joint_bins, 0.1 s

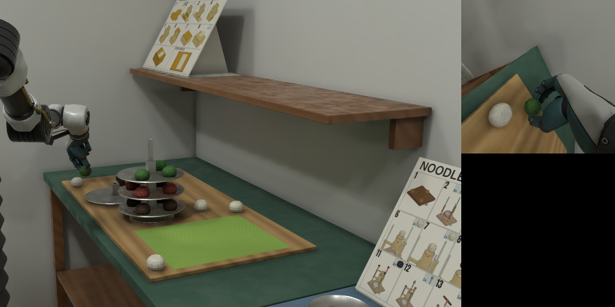R joints 49 -2 42 4 -48 -43, 710 -216 62, 22 -32 -92, 82 57 0, 30, tips 15 23 124, 24 69 125, 6 67 125, -9 40 62, -21 40 56. Torso joints 388. Base. Camera -1231 -612 540, 98 -4 -22, -4 -100 1

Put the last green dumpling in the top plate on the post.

119 129 149 123 117 136 38 128 128 128 128 128 128 128 128 128 128 128 127 128 128 128 128 128 128 128
